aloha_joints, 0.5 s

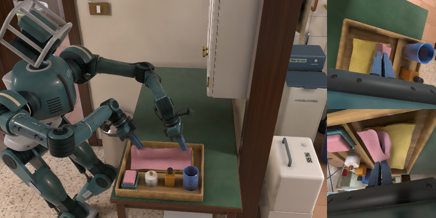R joints 95 14 -101 110 -124 81 79, 465 25 111, 57 6 -82, -34 93 -17, 4. L joints 84 19 -82 71 -117 78 74, 642 91 115, 43 0 -90, 33 -93 16, 4. Torso joints 277. Base. Camera 1059 -938 1116, -36 73 -59, 90 43 -2
[1.468, 0.332, -1.429, 1.233, -2.047, 1.362, 1.288, 0.03, 1.659, 0.237, -1.754, 1.914, -2.164, 1.418, 1.372, 0.04, 0.277, 0.000, 0.000, 0.000]

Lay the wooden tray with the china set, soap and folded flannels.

[1.310, 0.593, -1.383, 1.455, -2.071, 1.125, 1.314, 0.00, 1.595, -0.055, -1.866, 1.725, -2.225, 1.544, 1.426, 0.06, 0.277, 0.000, 0.000, 0.000]
